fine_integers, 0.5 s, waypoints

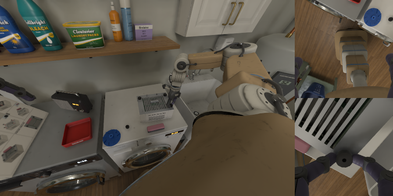R 281 -500 134, 1 0 -100, 2 -100 0, 21, tips 0 -18 146, 0 19 146. L 398 95 486, 0 0 -100, 0 -100 0, 126, tips 0 75 146, 0 -74 147. Base. Head -45 44. Camera 73 -61 647, 51 -51 -70, -71 -71 0
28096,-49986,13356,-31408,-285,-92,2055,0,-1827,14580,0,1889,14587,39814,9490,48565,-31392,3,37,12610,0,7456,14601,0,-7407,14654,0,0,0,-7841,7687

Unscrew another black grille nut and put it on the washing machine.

29228,-46089,16884,-31052,4609,-133,545,0,-929,14281,0,588,14137,39772,9472,48578,-31400,3,47,12610,0,7457,14601,0,-7407,14654,-3,-8,-2,-7834,7683
